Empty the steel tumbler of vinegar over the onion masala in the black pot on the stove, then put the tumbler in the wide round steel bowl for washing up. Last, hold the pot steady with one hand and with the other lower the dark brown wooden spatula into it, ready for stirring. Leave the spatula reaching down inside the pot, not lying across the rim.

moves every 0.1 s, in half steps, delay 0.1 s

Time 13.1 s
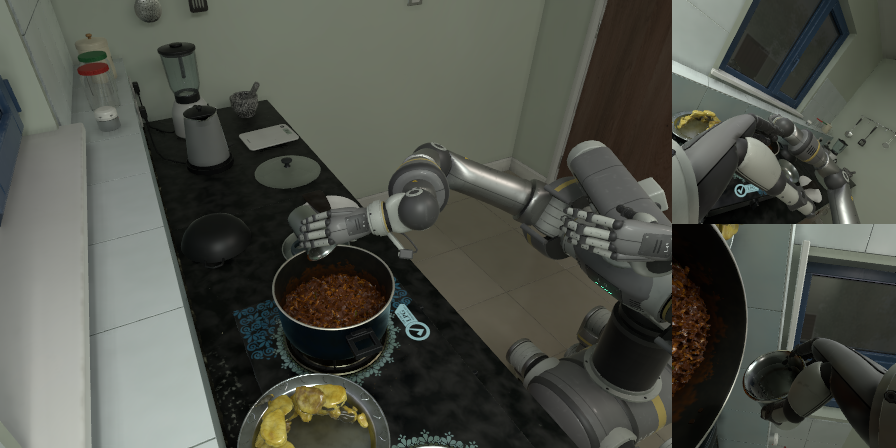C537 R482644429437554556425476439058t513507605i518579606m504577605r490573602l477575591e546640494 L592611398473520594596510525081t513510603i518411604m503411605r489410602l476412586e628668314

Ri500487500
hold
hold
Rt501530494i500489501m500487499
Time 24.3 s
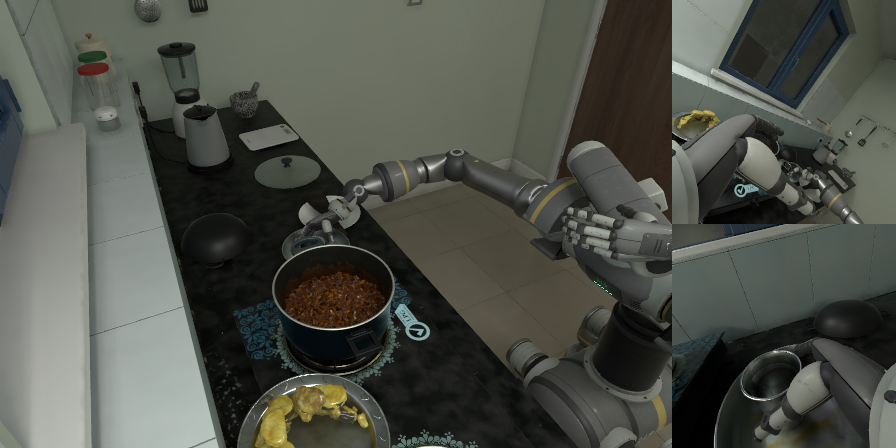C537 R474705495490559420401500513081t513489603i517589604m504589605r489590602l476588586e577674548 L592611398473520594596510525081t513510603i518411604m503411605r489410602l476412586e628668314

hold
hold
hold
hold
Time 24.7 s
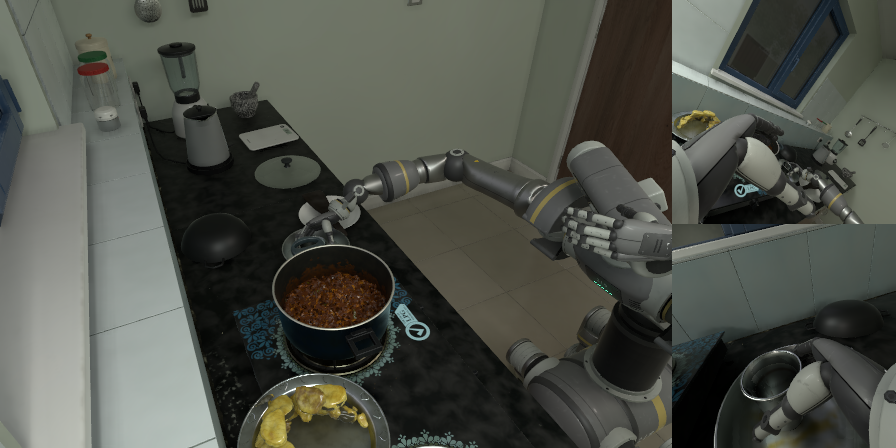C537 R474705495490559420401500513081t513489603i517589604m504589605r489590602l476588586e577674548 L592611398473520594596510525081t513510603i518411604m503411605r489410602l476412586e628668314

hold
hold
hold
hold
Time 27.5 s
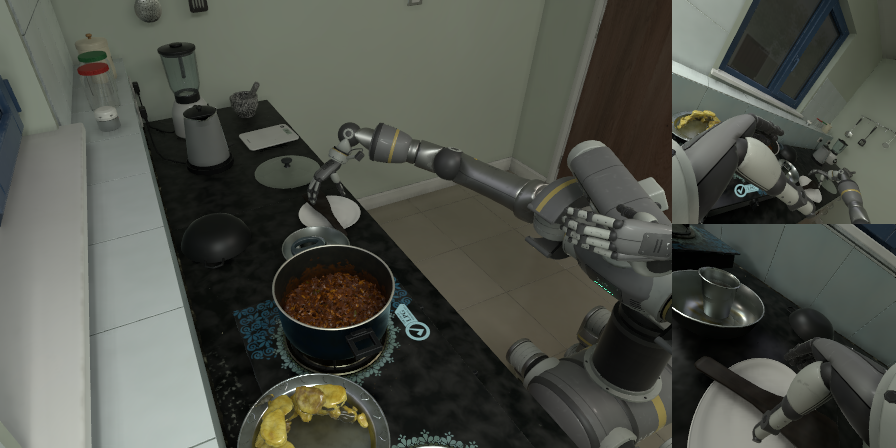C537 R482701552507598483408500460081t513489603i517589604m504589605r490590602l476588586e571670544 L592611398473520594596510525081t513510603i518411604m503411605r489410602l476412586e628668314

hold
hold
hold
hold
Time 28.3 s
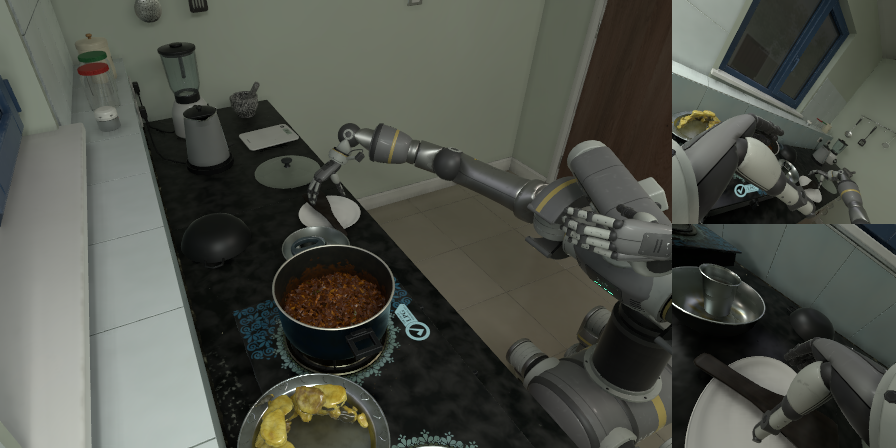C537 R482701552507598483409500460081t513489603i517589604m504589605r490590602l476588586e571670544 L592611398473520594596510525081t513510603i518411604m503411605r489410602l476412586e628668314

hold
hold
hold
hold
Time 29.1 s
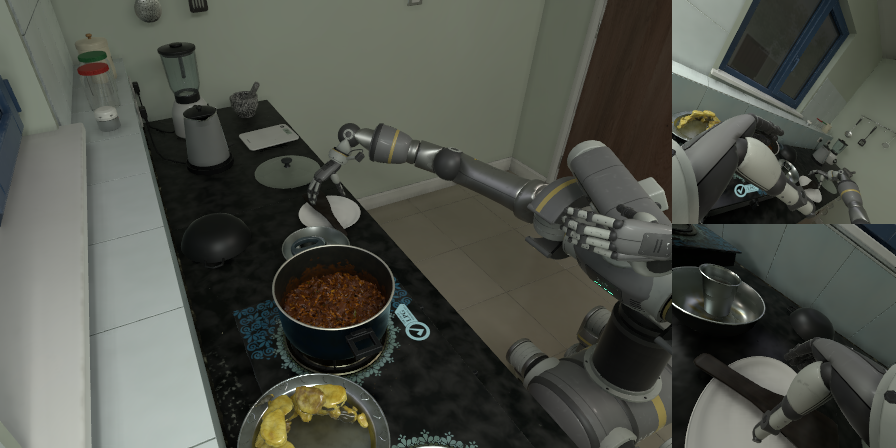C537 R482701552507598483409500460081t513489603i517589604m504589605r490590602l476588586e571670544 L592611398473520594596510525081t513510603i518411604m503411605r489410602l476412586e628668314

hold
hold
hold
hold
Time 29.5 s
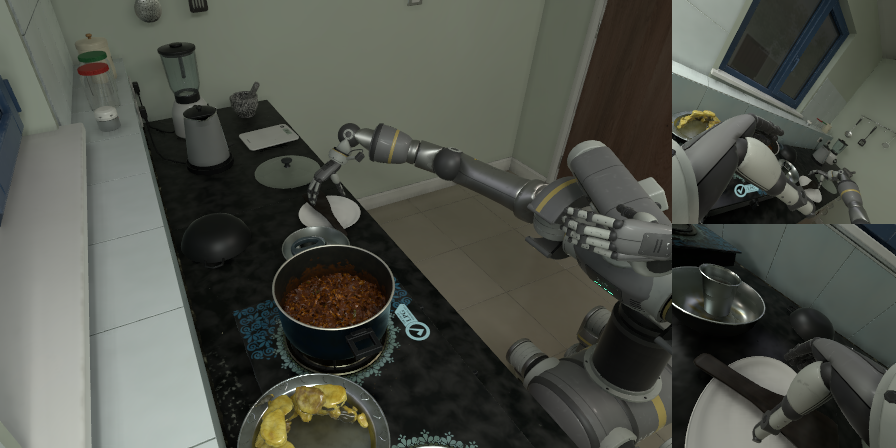C537 R482701552507598483409500460081t513489603i517589604m504589605r490590602l476588586e571670544 L592611398473520594596510525081t513510603i518411604m503411605r489410602l476412586e628668314

hold
hold
hold
hold
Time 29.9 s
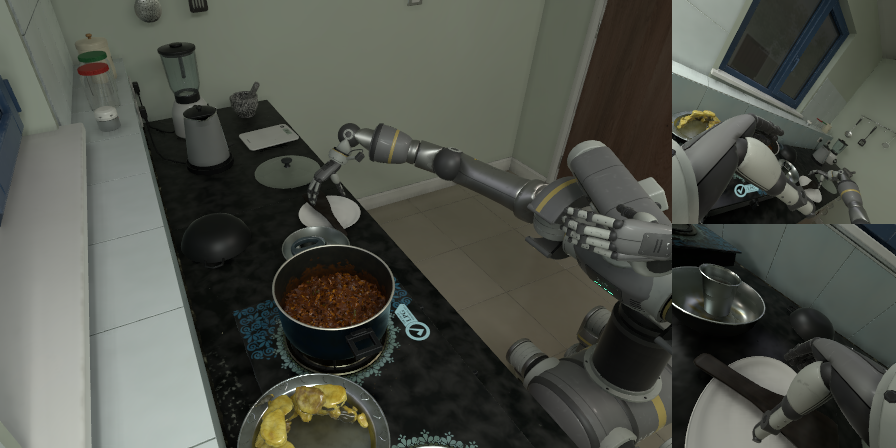C537 R482701552507598483409500460081t513489603i517589604m504589605r490590602l476588586e571670544 L592611398473520594596510525081t513510603i518411604m503411605r489410602l476412586e628668314

hold
hold
hold
hold
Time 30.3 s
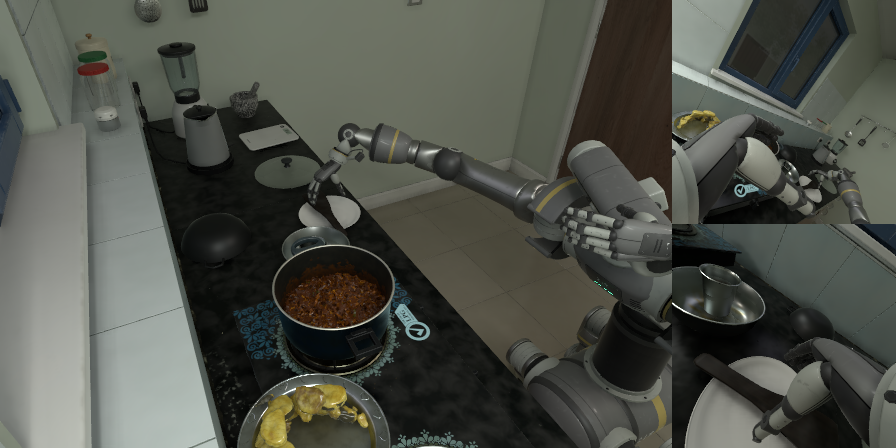C537 R482701552507598483409500460081t513489603i517589604m504589605r490590602l476588586e571670544 L592611398473520594596510525081t513510603i518411604m503411605r489410602l476412586e628668314

hold
hold
hold
hold
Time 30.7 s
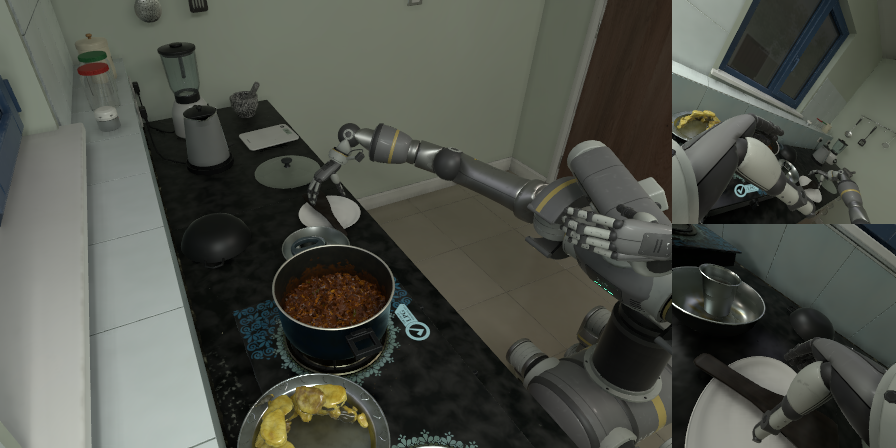C537 R482701552507598483409500460081t513489603i517589604m504589605r490590602l476588586e571670544 L592611398473520594596510525081t513510603i518411604m503411605r489410602l476412586e628668314

hold
hold
hold
hold
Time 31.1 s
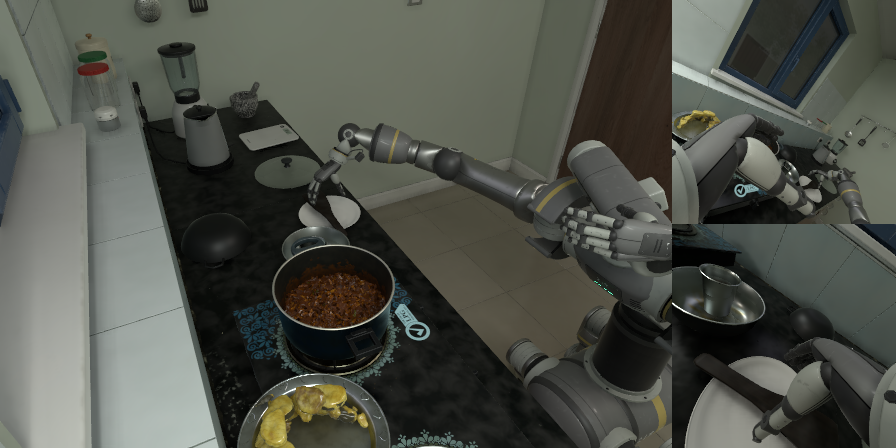C537 R482701552507598483409500460081t513489603i517589604m504589605r490590602l476588586e571670544 L592611398473520594596510525081t513510603i518411604m503411605r489410602l476412586e628668314

hold
hold
hold
hold
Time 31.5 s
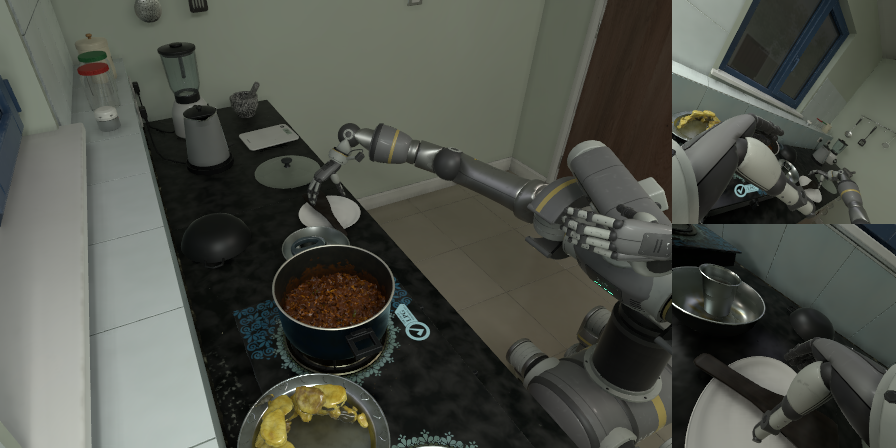C537 R482701552507598483409500460081t513489603i517589604m504589605r490590602l476588586e571670544 L592611398473520594596510525081t513510603i518411604m503411605r489410602l476412586e628668314

hold
hold
hold
hold
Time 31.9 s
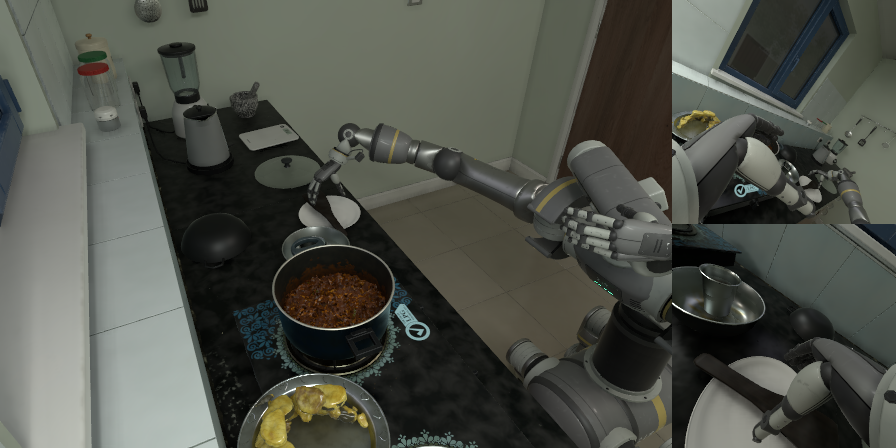C537 R482701552507598483409500460081t513489603i517589604m504589605r490590602l476588586e571670544 L592611398473520594596510525081t513510603i518411604m503411605r489410602l476412586e628668314

hold
hold
hold
hold
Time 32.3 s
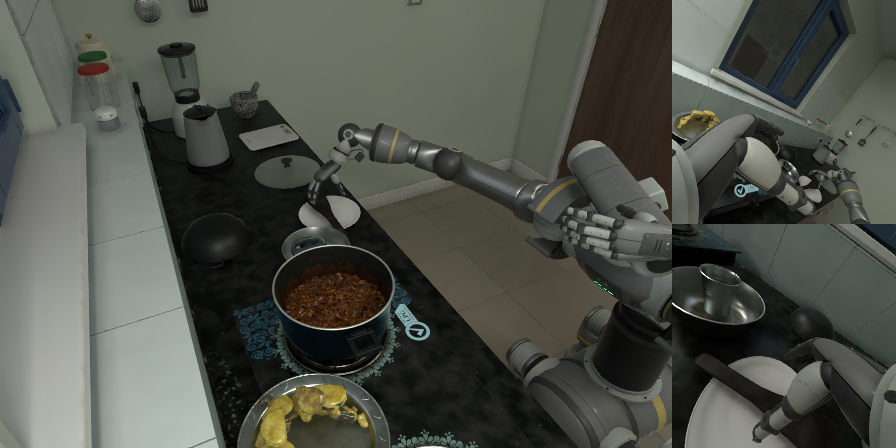C537 R482701552507598483409500460081t513489603i517589604m504589605r490590602l476588586e571670544 L592611398473520594596510525081t513510603i518411604m503411605r489410602l476412586e628668314

hold
hold
hold
hold
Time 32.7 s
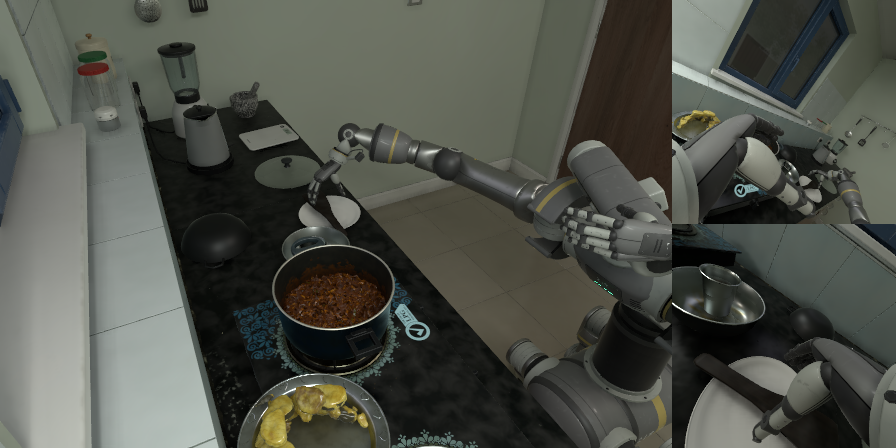C537 R482701552507598483409500460081t513489603i517589604m504589605r490590602l476588586e571670544 L592611398473520594596510525081t513510603i518411604m503411605r489410602l476412586e628668314

hold
hold
hold
hold
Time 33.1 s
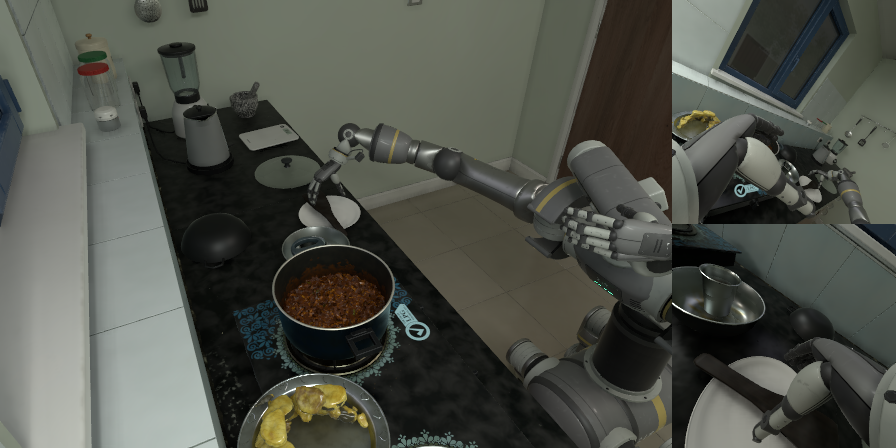C537 R482701552507598483409500460081t513489603i517589604m504589605r490590602l476588586e571670544 L592611398473520594596510525081t513510603i518411604m503411605r489410602l476412586e628668314

hold
hold
hold
hold
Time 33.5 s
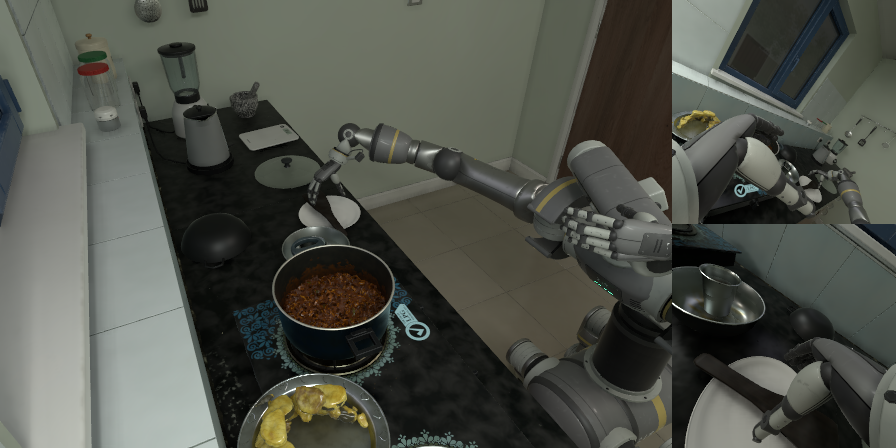C537 R482701552507598483409500460081t513489603i517589604m504589605r490590602l476588586e571670544 L592611398473520594596510525081t513510603i518411604m503411605r489410602l476412586e628668314

hold
hold
hold
hold
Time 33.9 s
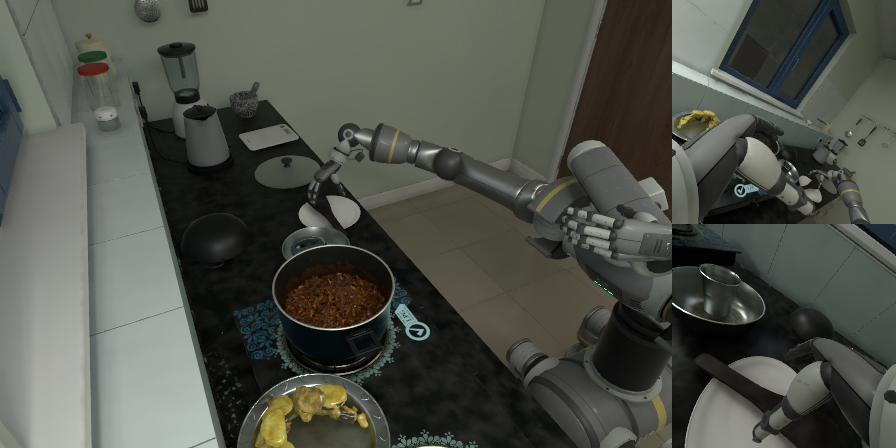C537 R482701552507598483409500460081t513489603i517589604m504589605r490590602l476588586e571670544 L592611398473520594596510525081t513510603i518411604m503411605r489410602l476412586e628668314

hold
hold
R500506500502500500500t500502501i500494502m500499500r500498500l500499501
R500514498t500505501i500491501m500495500r500494500l500496502
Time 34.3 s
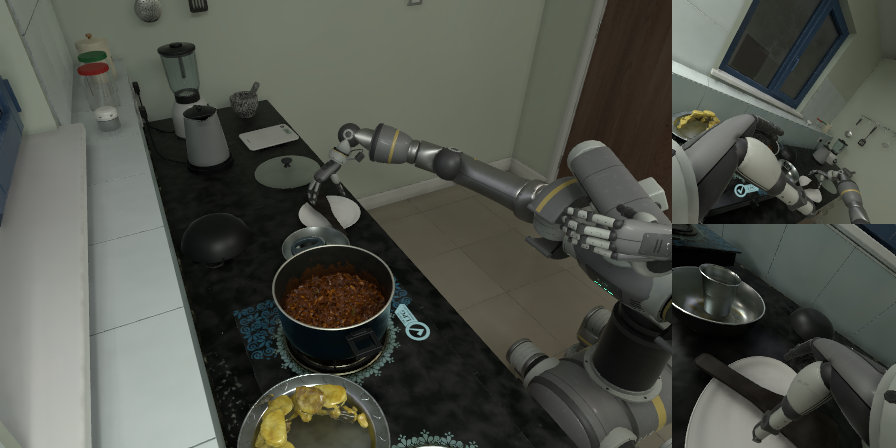C537 R482701552507598483409500460081t513489603i517589604m504589605r490590602l476588586e571670544 L592611398473520594596510525081t513510603i518411604m503411605r489410602l476412586e628668314

R502522498t500508501i500488501m500492500r500491500l501494503
R502526498t500510501i500489500m500490500r500490500l501493504
R500526498t500510501i500496500m500489500r500490500l500494503
R500526498t500507500i500497500m500495500r500496500l500493503
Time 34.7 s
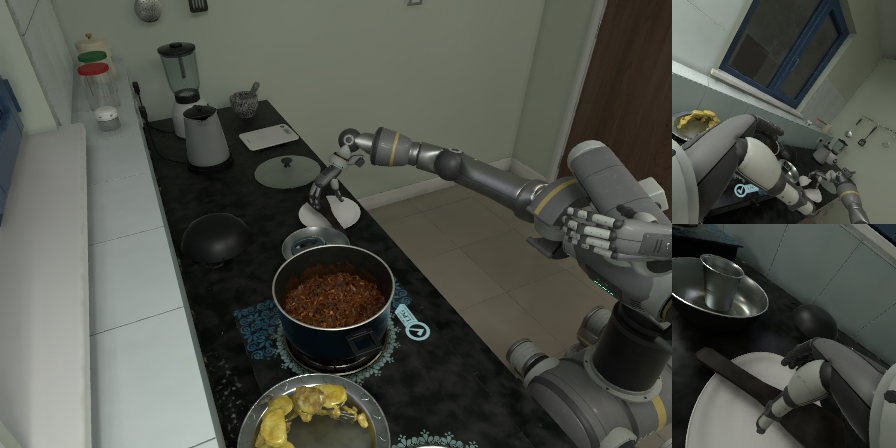C537 R482706552507598484409500460067t513498605i517575606m504580605r490580602l477581589e572671545 L592611398473520594596510525081t513510603i518411604m503411605r489410602l476412586e628668314

R500526498t500504499m500495500r500496500l500497501
R500526500i500501500m499500500r500497500l500497501
R500522500t500502501i500495500m500495500
R500520500t500499500i500499500m500499500r500499500
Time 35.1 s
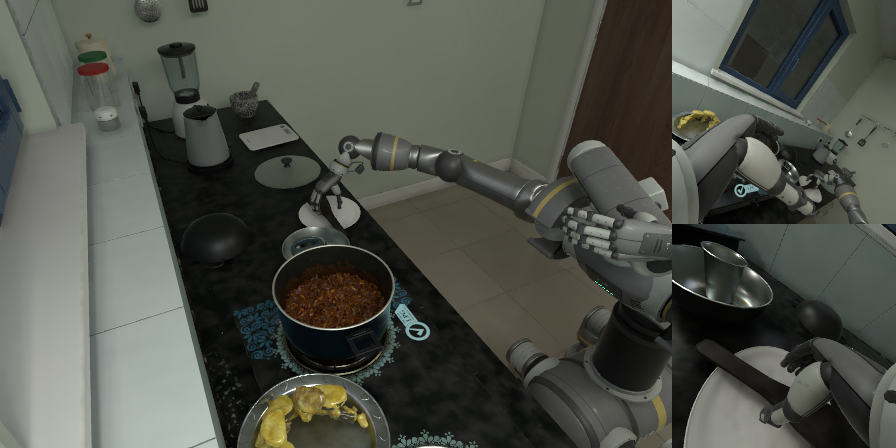C537 R482711551507598484409500459058t513504605i517574606m503575605r490574602l477574592e572672546 L592611398473520594596510525081t513510603i518411604m503411605r489410602l476412586e628668314

R500516500t500502500r500499500
R500514500t501513499i500496500m500498500
R500512500t501525496i500489499m500494499
R500508500t500496500i500501500m500500499
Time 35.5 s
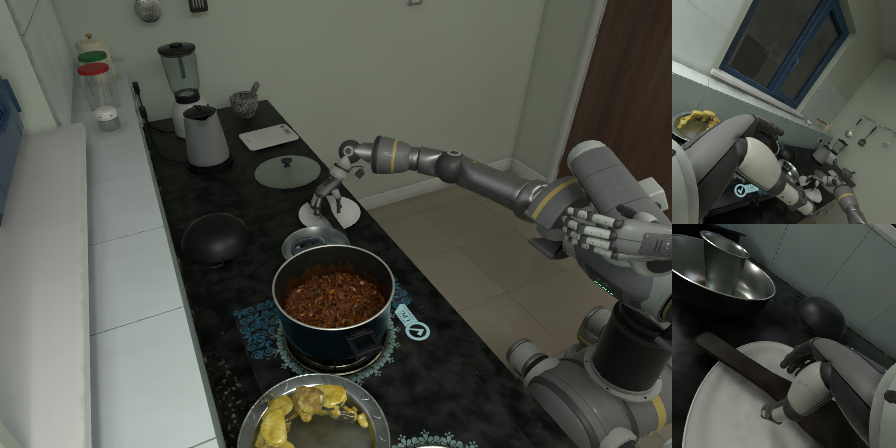C537 R482715551507598484409500460047t513511605i517570606m503572605r490573602l477573592e572673546 L592611398473520594596510525081t513510603i518411604m503411605r489410602l476412586e628668314

R500504500t499492500i500503500m500499500r500497500l500499500
Rt499486500i500507500m500504500r500500499l500502499
Rt500495500r500501500
Rt500497500m500502500l500503499
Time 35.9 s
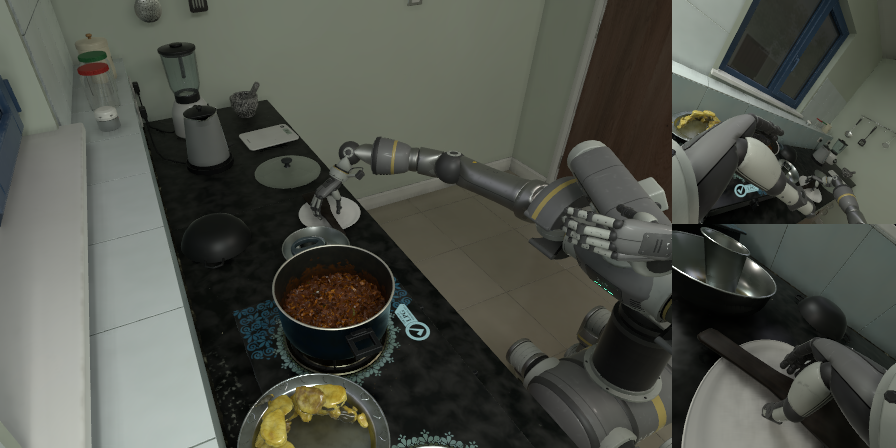C537 R482716551507599484409500460050t513509605i517571605m503571605r490571602l477571593e573673546 L592611398473520594596510525081t513510603i518411604m503411605r489410602l476412586e628668314

Rt500502500i500499500m500499500r500499500l499503499
Rt500506500i500495500m500495500r500494500l499499499
Rt500510500i500492500m500492500r500491500l499496499
Rt500511500i500490500m500489500r500489500l499493499
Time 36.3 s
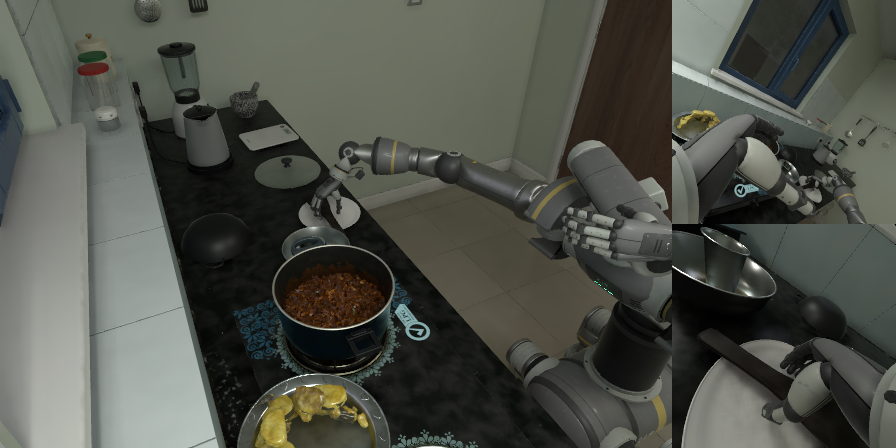C537 R482716551507598484409500460047t513510605i517569605m503570605r490570602l477570593e572673546 L592611398473520594596510525081t513510603i518411604m503411605r489410602l476412586e628668314

Rt500511500i500489500m500489500r500489500
Rt500510500i500489500m500489500r500489500l500494499
Rt500501499i501500500m500501500r500499500l500495500
Rt501510497i500499499m500501499r500497499
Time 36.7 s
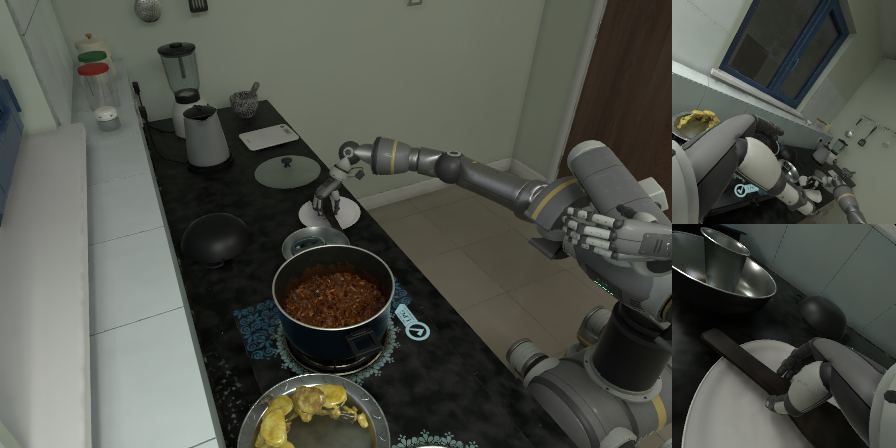C537 R482716551507598484409500459028t513518605i517558605m503559605r489560603l477563592e572673546 L592611398473520594596510525081t513510603i518411604m503411605r489410602l476412586e628668314

Rt501520494i500495498m500499499r500496499
Rt501521493i500490497m500496498
Rt501521494i500487497m500493499r501495499l500499500
Rm500492498r501494498l500496500
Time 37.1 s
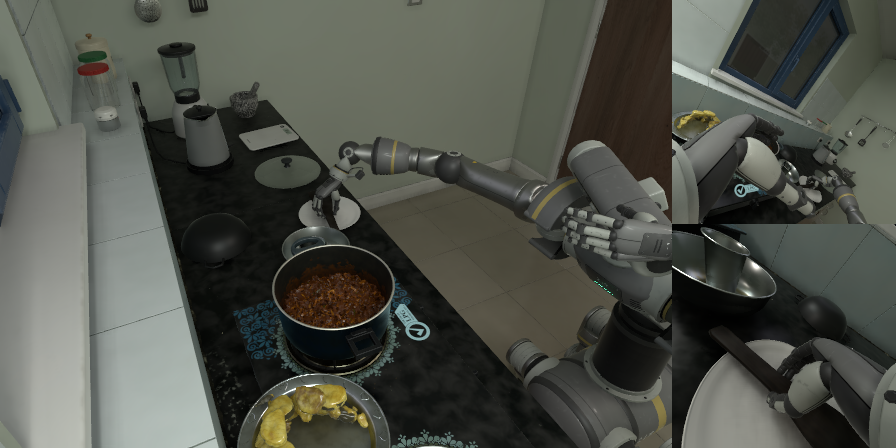C537 R482716551507598484409500459025t514522604i518559605m503560605r489560603l477559592e572673546 L592611398473520594596510525081t513510603i518411604m503411605r489410602l476412586e628668314

Rt500520494
Rm500494498r500495499
Rt500522493r500496499l500499500
hold
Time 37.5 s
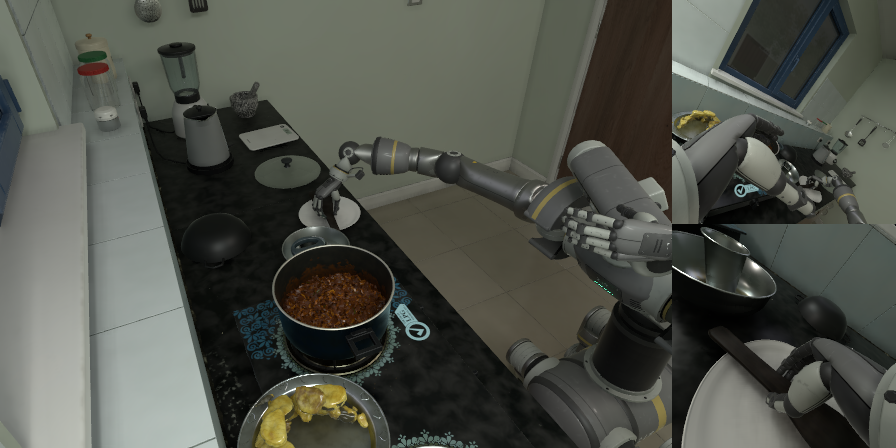C537 R482716551507598484409500460025t514520604i518557605m503559605r489559602l477556592e572673546 L592611398473520594596510525081t513510603i518411604m503411605r489410602l476412586e628668314

hold
hold
hold
hold
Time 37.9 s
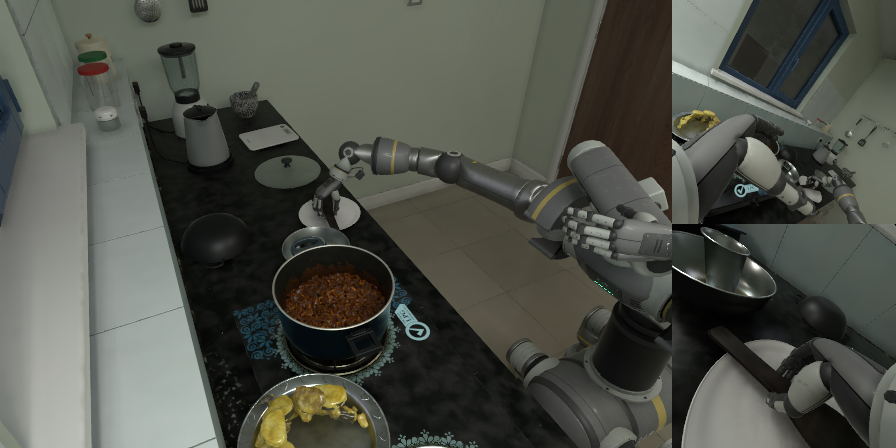C537 R482716551507599484409500460025t514520604i518557605m503559605r489559602l477556592e573673546 L592611398473520594596510525081t513510603i518411604m503411605r489410602l476412586e628668314

Rt499522493
hold
R500496500
R502484500
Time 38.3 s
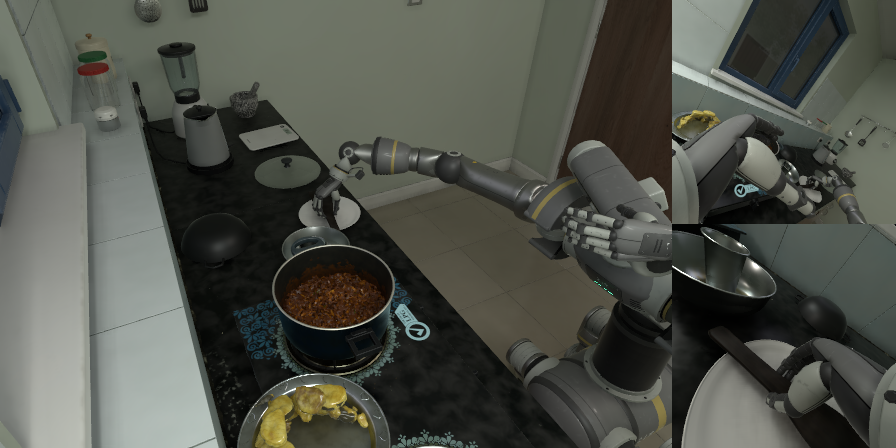C537 R482716551507599484409500460025t514520604i518557605m503559605r489559602l477556592e573673546 L592611398473520594596510525081t513510603i518411604m503411605r489410602l476412586e628668314

R502466498
R499444494500502500500
R499426488500506500500
R500412482500508500500
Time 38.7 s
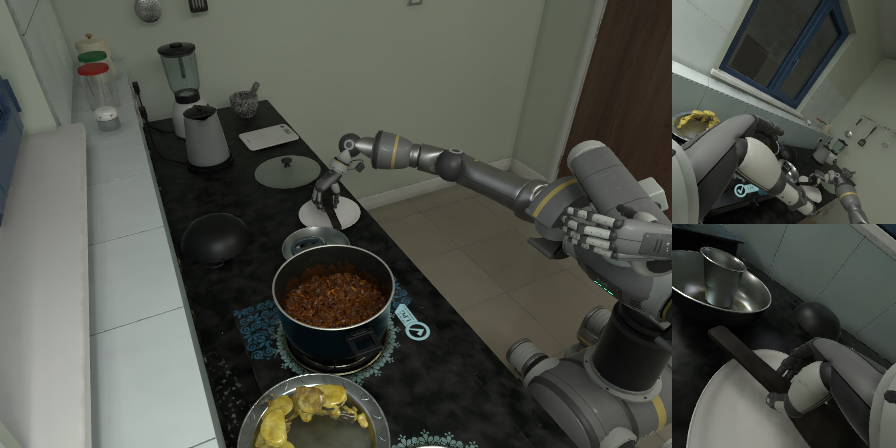C537 R482707550507598484408500461025t514520604i518557605m503559605r489559602l477556592e573672546 L592611398473520594596510525081t513510603i518411604m503411605r489410602l476412586e628668314

R499404474500508500500
R498406460500510500500t498522493m501494498l501500500e498476500
R497412444500512500500
R497420432500514500500
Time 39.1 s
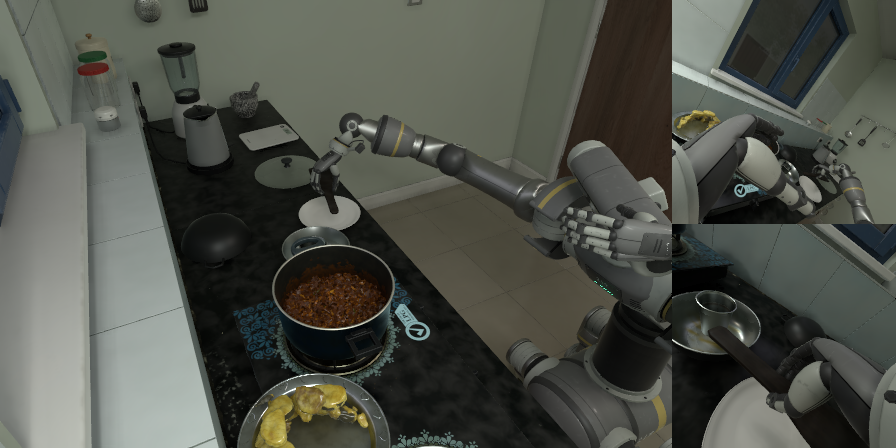C537 R482689545506598484406500466025t514520604i518557605m503559605r489560602l477556592e573668546 L592611398473520594596510525081t513510603i518411604m503411605r489410602l476412586e628668314

R496430418500514500500
R496434412500514500500
R495436410500516500500
R495436408500516500500
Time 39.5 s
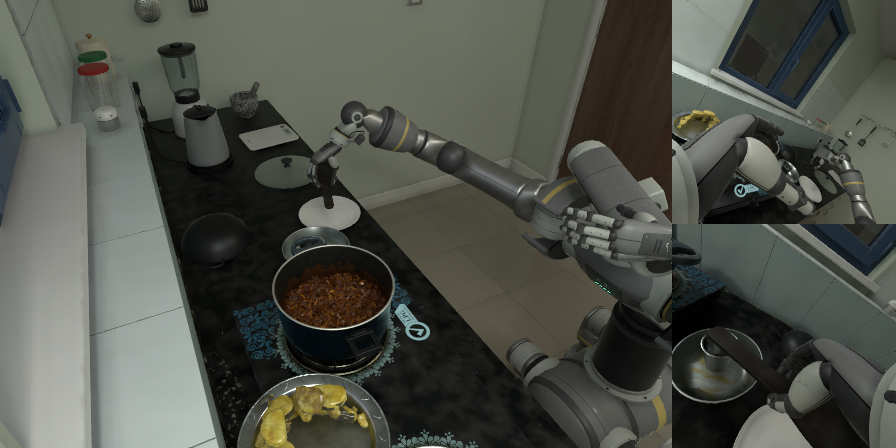C537 R481671526504599483402500478025t513520604i518557605m504559605r489560602l477557592e571665545 L592611398473520594596510525081t513510603i518411604m503411605r489410602l476412586e628668314

R497438408500514500500
R497444406498514500500
R497454402498514500500
R496466398498514500500e464480461
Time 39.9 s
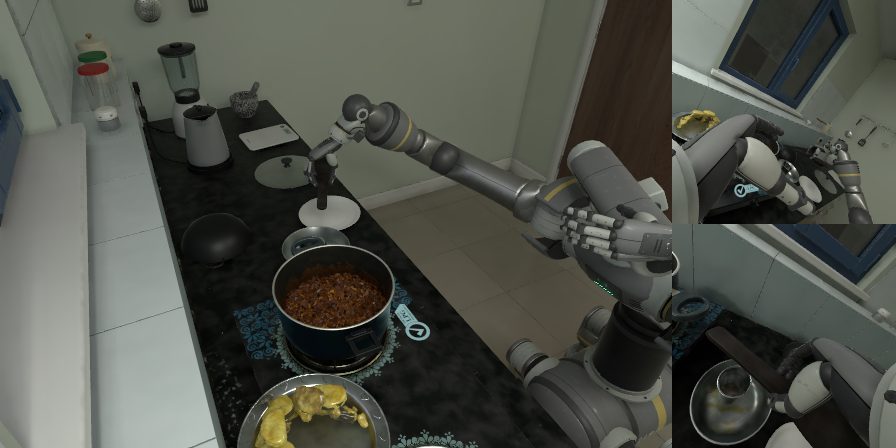C537 R480659506502598482401500489025t513520604i518557605m504559605r489560602l477557592e564662538 L592611398473520594596510525081t513510603i518411604m503411605r489410602l476412586e628668314

R496476394498514500500l499499500e468480461
R496486392496512500500e468486459
R495494390496512500500e465490453
R495498390496512500500e465490449
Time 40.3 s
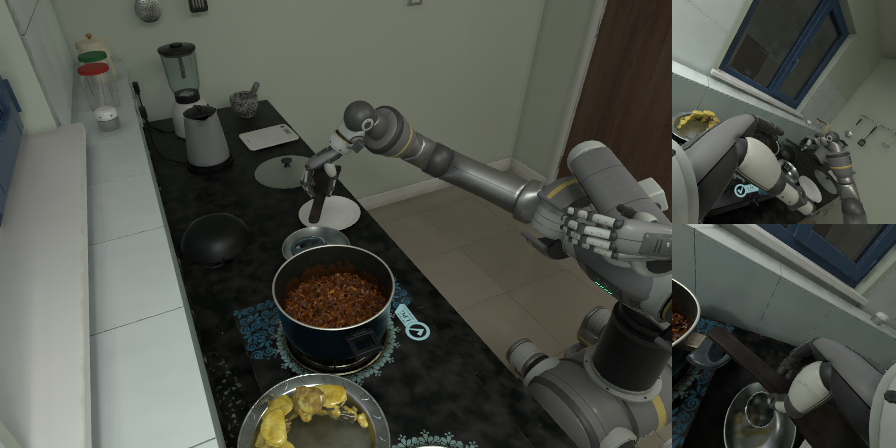C537 R480654486500598481400500498025t513520604i518557605m504559605r489560602l477557592e557658530 L592611398473520594596510525081t513510603i518411604m503411605r489410602l476412586e628668314

R495496388496512500500
R495494390496512500500
R495496390496514500500
R495498390496514500500
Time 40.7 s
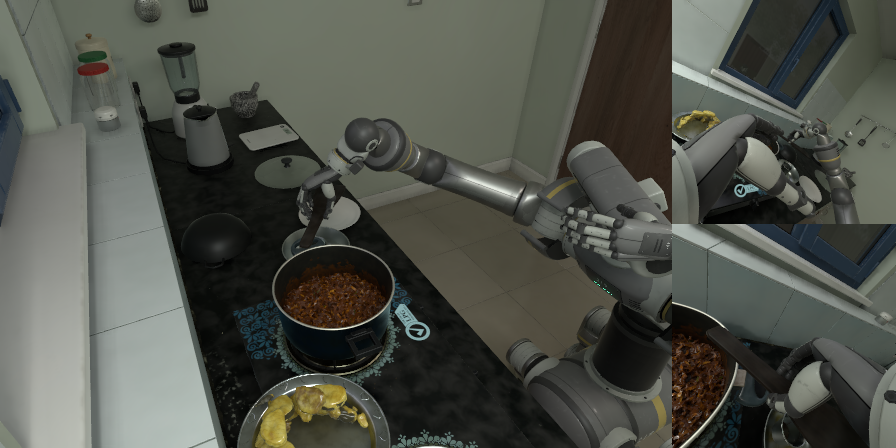C537 R479653462498598478400499507025t513520604i518557605m504559605r489560602l477557592e549656517 L592611398473520594596510525081t513510603i518411604m503411605r489410602l476412586e628668314

R495496390496512500500e474480422
R497494388496512502500e478478418
R497494390496512502500e482480413
R495498390496512500500e485482407
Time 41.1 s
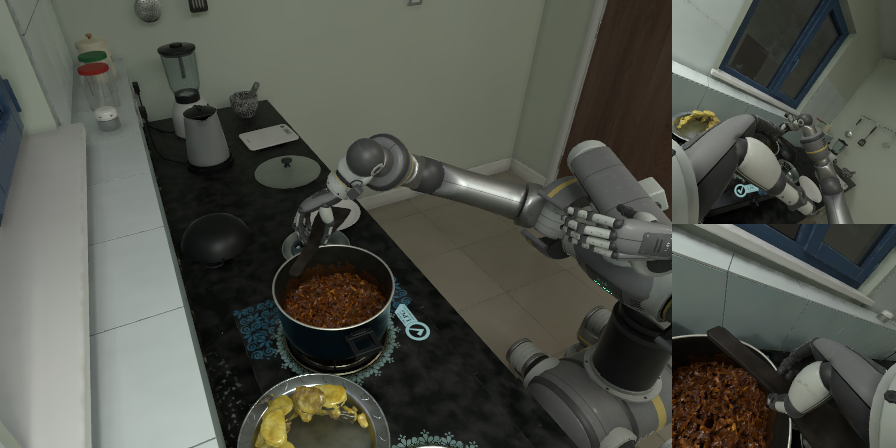C537 R478652435495597475402499518025t513520604i518557605m504559605r489560602l477557592e544652500 L592611398473520594596510525081t513510603i518411604m503411605r489410602l476412586e628668314

R493496390496514500500e492480400
R497494390496514502500e498480396
R497494390496512502500e506478393
R496496394496512500500
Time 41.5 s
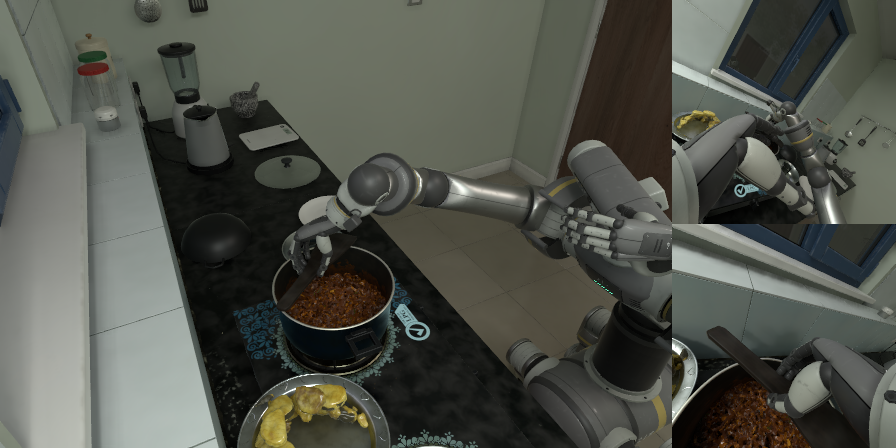C537 R478652414492596474404500527025t513520604i518557605m504559605r489560602l477557592e542648479 L592611398473520594596510525081t513510603i518411604m503411605r489410602l476412586e628668314

R495496404496512500500
R498494422496508502500
R498496442498506502500
R499500470
